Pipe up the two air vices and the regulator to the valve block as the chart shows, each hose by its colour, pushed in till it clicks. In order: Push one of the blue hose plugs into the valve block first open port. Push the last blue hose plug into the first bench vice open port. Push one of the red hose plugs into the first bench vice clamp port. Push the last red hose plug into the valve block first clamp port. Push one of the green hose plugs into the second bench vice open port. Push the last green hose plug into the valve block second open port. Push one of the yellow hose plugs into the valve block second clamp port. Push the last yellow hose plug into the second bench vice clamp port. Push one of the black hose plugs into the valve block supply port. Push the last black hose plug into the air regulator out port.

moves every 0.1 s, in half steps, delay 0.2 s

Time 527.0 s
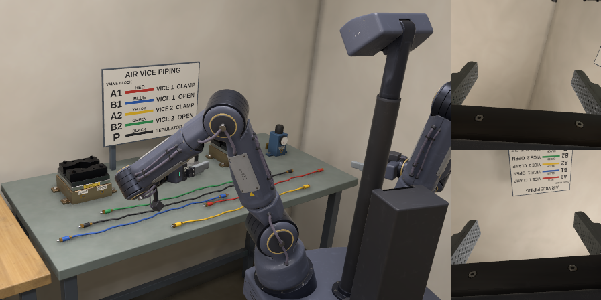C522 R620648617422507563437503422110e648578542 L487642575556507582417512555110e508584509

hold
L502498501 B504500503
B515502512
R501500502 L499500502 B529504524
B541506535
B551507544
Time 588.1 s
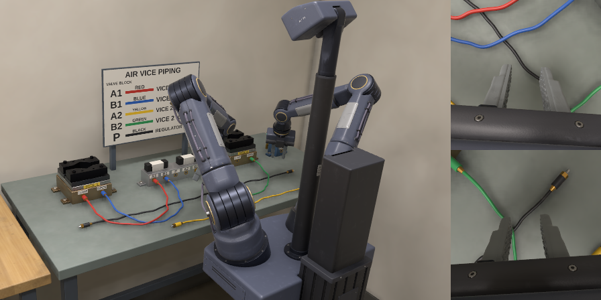C522 R570693715506594534598500481033e627602661 L488693652465594503509500600032e482597590

R531502461498536499500 L493504434501466498500
R533502461498536499500 L490502435500466500500
R533502459500536500500 L491502433498464499500
R533502459500536500500e502490484 L493504434498464499500
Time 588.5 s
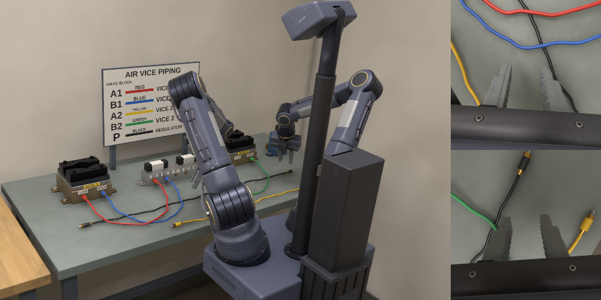C522 R577694707515594530589500455033e627598656 L486694638465594495483499598032e482593583

R531502461500536500500 L492504436500466500500
R531502461500536500500 L492502436500466500500
R532502459498534499500 L491502433500466500500
R532502459498532499500 L491504431500470500500
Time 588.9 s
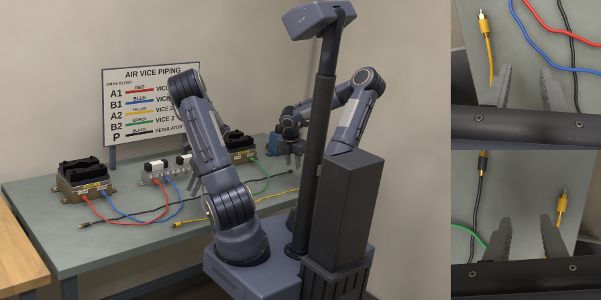C522 R584695699522594525573501432033e627595651 L485695625468594485457500590032e482590577

R531504461500522500500 L493504438500478500500
R525502467500512500500 L493502447500488500500
R516500479 L497500466
L499500489
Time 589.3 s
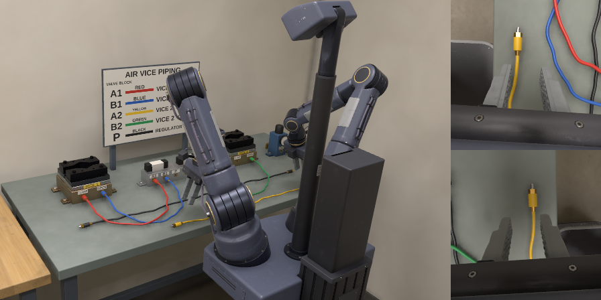C522 R591696691527594520560500420033e626591646 L483696611471594480442499582032e482587569

L500500500498500499500
hold
hold
R504514501 L496514493e488508505
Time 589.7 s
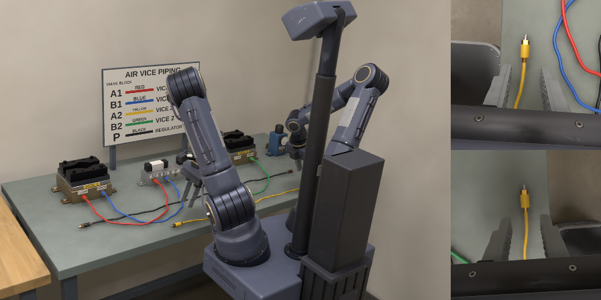C522 R591696690527594520560500420033e626591645 L483696610472594480442500581032e482587569

R507532504 L490532489500498500500
R513550507 L487550488501496498500
R516560510502500499500e513540553 L483560485502496501500
R516556510 L485556486502496501500
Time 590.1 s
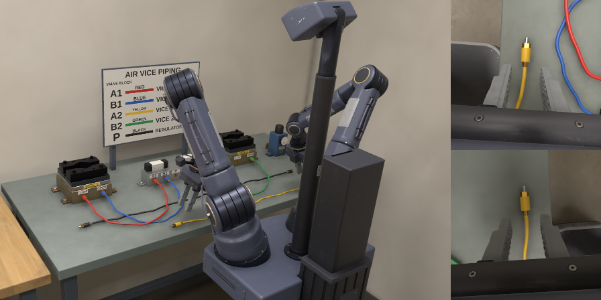C522 R593703692527594520560500420033e627594650 L481703609472594479441500581032e479589572

R514548508 L487548486
R511532505 L490534489500500500500
R506520502 L494522492
R504508501 L497508497
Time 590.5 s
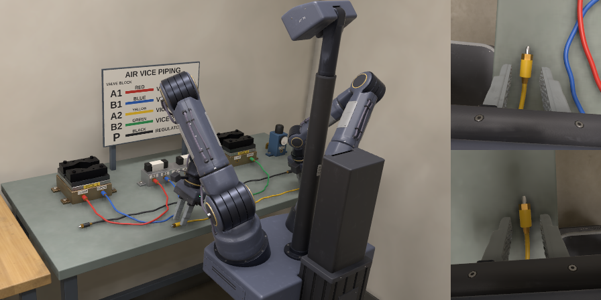C522 R596713694527594521560500420033e629601659 L478714606472594479439500580032e477593579

R501502498 L499502498
hold
R501500498500500500468 L499502498500500500467
hold
hold
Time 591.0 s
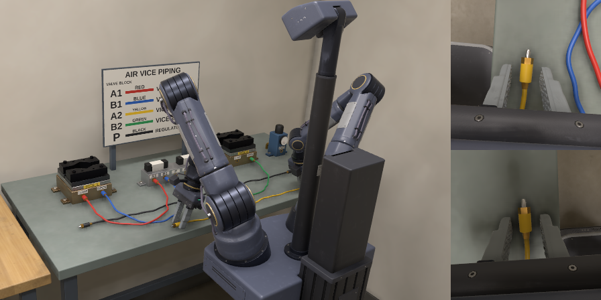C522 R596715694527594521560500420033e629602660 L478714606472594479440500580033e476594580

hold
hold
hold
R501496496 L499498496
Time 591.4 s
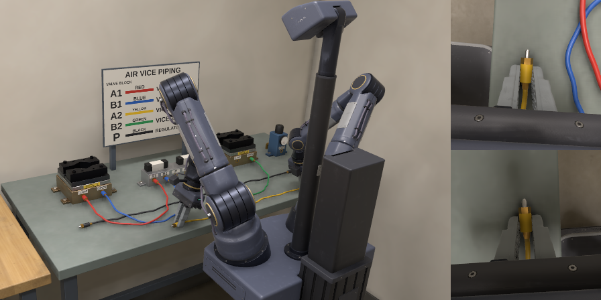C522 R596715694527594521560500420013e629602660 L478714607472594479440500580012e476594579

R499478498 L501480498
R494454500500498500500 L501456504500502500500
R488424505500492500500 L500426515500508500500
R483408508500484500500 L501410521500516500500
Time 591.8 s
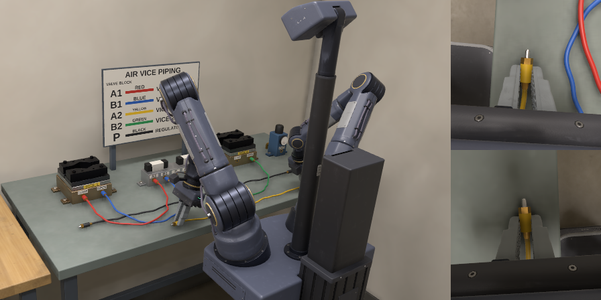C522 R596710695527594521561500420012e629599656 L478710607472594479440500580012e477592576

R477408510500474500500e493458438 L503408530500526500500
R472420511500468500500e495470449 L503418534500534500500
R469430515500466500500 L505430543500536500500
R465438516498466499500 L507440545500536500500
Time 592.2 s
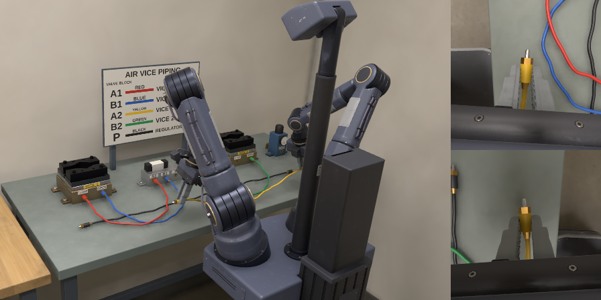C522 R591691697523594526574500433012e627590642 L478691613469594485456500590012e481586564

R462446519500464500500 L507446552500536500500
R460454518500464500500 L508454556502536501500
R456462519500464500500 L509462560502536501500
R451470520500466500500 L511468567500536500500e493510527
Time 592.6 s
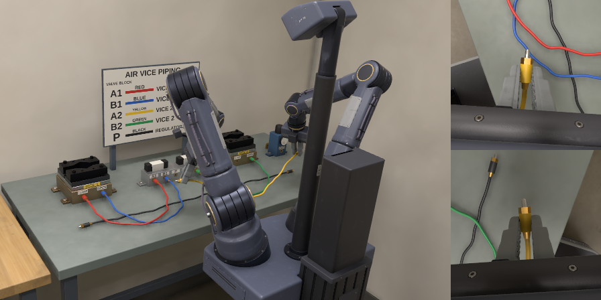C522 R584680701517594530587500452012e626587638 L479680623467594493478500598012e483585562

R446478523500466500500 L512478571499534502500e490516539
R444484525500464500500 L513486576502534501500
R441492526500464500500 L515492578502536501500
R440498525500466500500e501534560 L516498581500536500500
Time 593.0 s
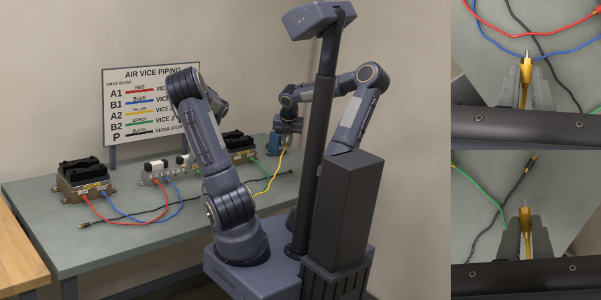C522 R571674706507594533598499480012e626590644 L482674641466594503509500600012e481588570

R439506527502466501500 L514506582500536500500
R441512528501464502500 L512512580502536501500
R444518525500464500500 L510518573502536501500
R448524524500464500500 L507524568502536501500
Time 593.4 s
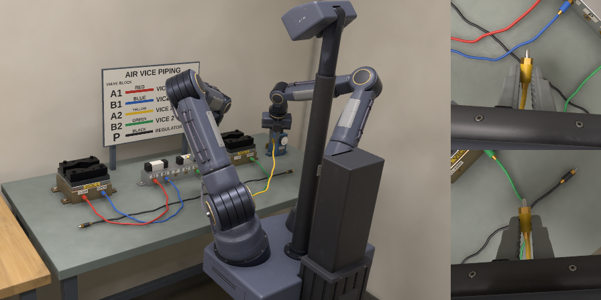C522 R558675713498594534600500506012e625597656 L485675659467594512535500594012e481593582

R452532525500466500500 L504532563502536499500
R454538525502466501500e489548551 L503538559502536499500
R457546524502464501500e491554551 L500546556502536501500
R461550523499466502500 L497552551502534501500
